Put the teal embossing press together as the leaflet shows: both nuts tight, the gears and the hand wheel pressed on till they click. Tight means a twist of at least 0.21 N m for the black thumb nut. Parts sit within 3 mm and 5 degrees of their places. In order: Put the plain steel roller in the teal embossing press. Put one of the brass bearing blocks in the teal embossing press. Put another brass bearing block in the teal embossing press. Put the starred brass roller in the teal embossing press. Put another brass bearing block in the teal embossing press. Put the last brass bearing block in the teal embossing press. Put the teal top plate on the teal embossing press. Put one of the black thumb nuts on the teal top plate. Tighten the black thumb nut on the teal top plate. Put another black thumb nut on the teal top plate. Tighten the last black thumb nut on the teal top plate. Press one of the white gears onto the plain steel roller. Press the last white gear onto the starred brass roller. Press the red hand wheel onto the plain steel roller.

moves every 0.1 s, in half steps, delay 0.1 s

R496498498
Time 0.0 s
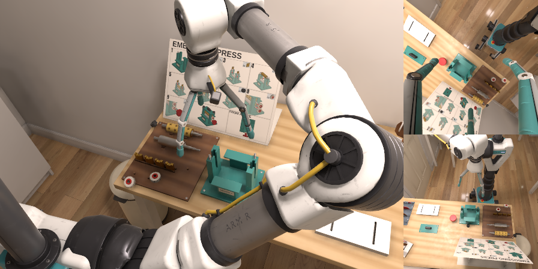C548 R490649387500600500404500528175t500404700i583548700m417548700e533582308

R496492498e494488490
R495478496e472456476
R495460496e451422463
R494442495503500499500e441404461
R495434496e441402465
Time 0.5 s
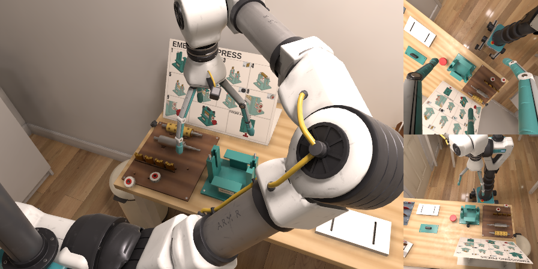C548 R490644386500600500404500528175t500404700i583548700m417548700e525571304

R498436499e450410474
R500442500e458418482
R500446500e467424486
R498446499500500500500e473430492
R497448501e486438496
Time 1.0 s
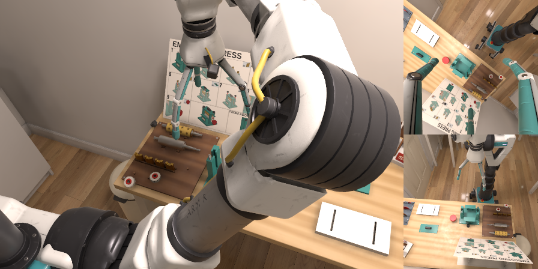C548 R490631386500600501404500528175t500404700i583548700m417548700e515552300

R497460501e499446502
R497476501e505466504
R498490499
hold
R498496499500500500500
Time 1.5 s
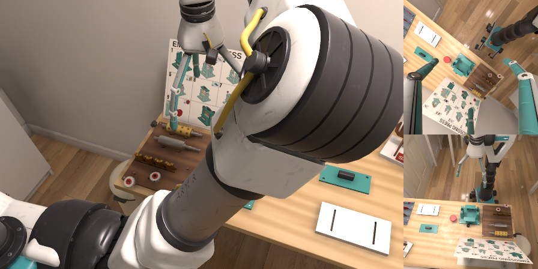C548 R490626387500600500404500528175t500404700i583548700m417548700e514545300

hold
hold
hold
B502502498
B508512491
B516525481
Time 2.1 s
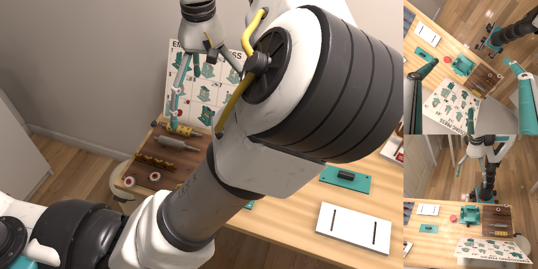C548 R490626387500600500404500528175t500404700i583548700m417548700e512544301

B521534474
B522534473
B517527479
B509512489
hold
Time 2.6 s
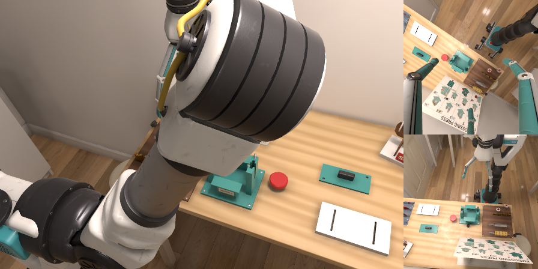C548 R481626396501600500407501536175t500404700i583548700m417548700e500544307

hold
hold
hold
hold
hold
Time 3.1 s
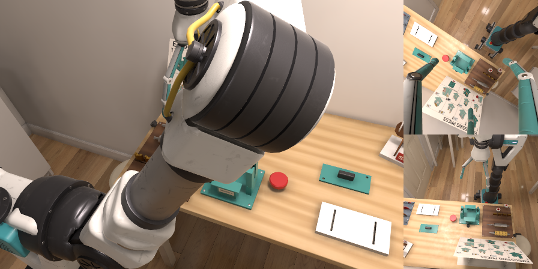C548 R487626393499600501407499536175t500404700i583548700m417548700e502545306

hold
hold
hold
hold
hold
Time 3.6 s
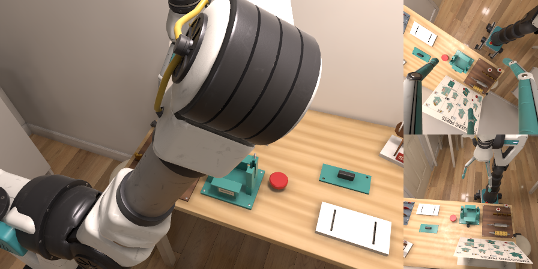C548 R484626394500600500407500536175t500404700i583548700m417548700e501545306

hold
hold
R496498500502500501500
R494496499503498504500e507506490
R494496499507494508500e510508483
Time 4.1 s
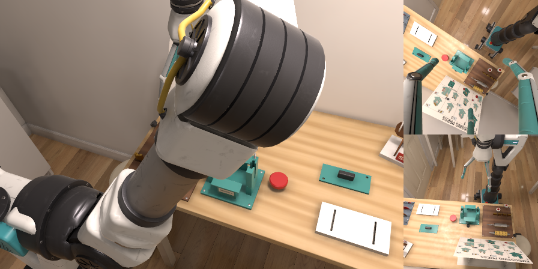C548 R485626394499600501407499536175t500404700i583548700m417548700e501545306

R494494499509492513500e513510473
R494490499514490518500e516514466
R494488504517488521500e520518458
R493484506522486524500e523524451
R494482508527484526500e527528444
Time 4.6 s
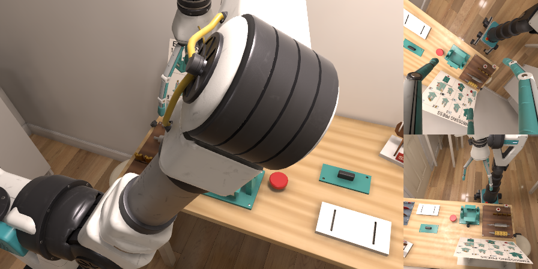C548 R483625395488599509405485529175t500404700i583548700m417548700e504547299

R493476510535482530500e530534437
R496470514541482530500e532540433
R500464520547482531500e533548430
R505456522552484531500e534556428
R512450526559486530500e537564427
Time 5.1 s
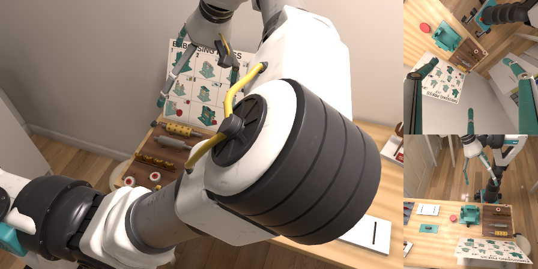C548 R481618400464587533409460508175t500404700i583548700m417548700e509555285

R520444527564488528500e540572426
R528442529568492525500e541580427
R541442530571498523500e543588432
R554444530572504521500e543596436
R565450531571510518500e544602444
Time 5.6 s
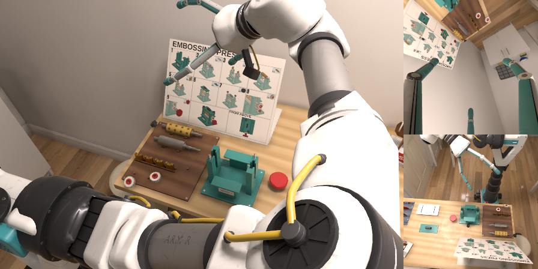C548 R487604409446554565419446478175t500404700i583548700m417548700e517571270

R574464531566516514500e545608453
R579482533561522511500e546614464
R582502537554526508500e545616475
R578528541544528505500e544616486
R567554545532528502500e542612500
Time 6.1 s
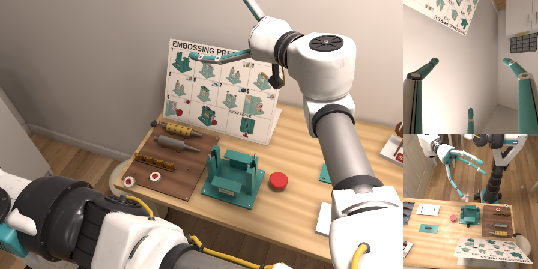C548 R505597417453513588420452464175t500404700i583548700m417548700e527594264

R547582551521528499500e541610513
R522608557509524495500e539604525
R491628562496516494500
R460626565485508504500
R432604565477498520500
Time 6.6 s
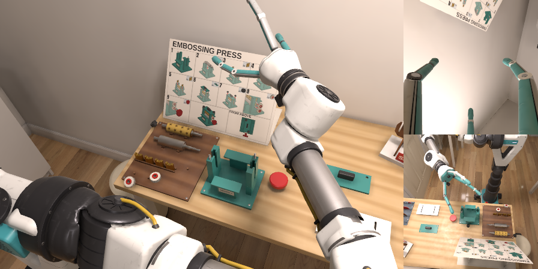C548 R513617429468504595414456473175t500404700i583548700m417548700e537617271

R404584558469492532500
R384584553462486529500
R386598548457482502500
R401612541456476470500e524532602
R417616531459472447500e519512604
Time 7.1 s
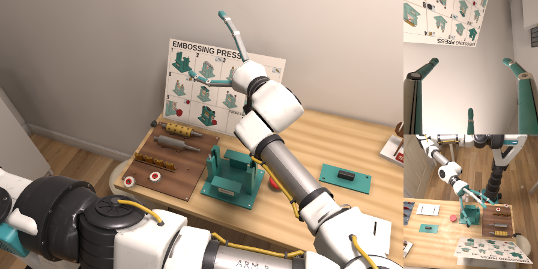C548 R494639442460521589423440480175t500404700i583548700m417548700e544630291

R436602518462468435500e514498602
R446594506466464433500e509492597
R451584492466458433500e506490596
R458572482466454435500e500484598
R463560471467450438500e497480591
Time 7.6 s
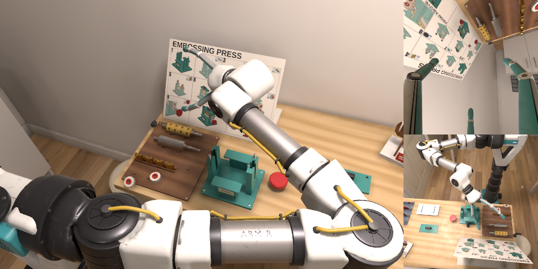C548 R481664444459562567409473469175t500404700i583548700m417548700e546629313

R471548464469448443500e492478587
R478538458470448446500e489470579
R484528455471448449500
R490516455471450453500
R495510455472452456500
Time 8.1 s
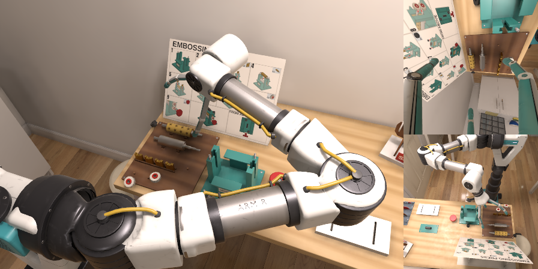C548 R477675434470588536421498438175t500404700i583548700m417548700e544623331

R501502456474454461500
R504496460477458465500
R506492463477462469500
R506490468480466473500
R507488472483472476500e486472529
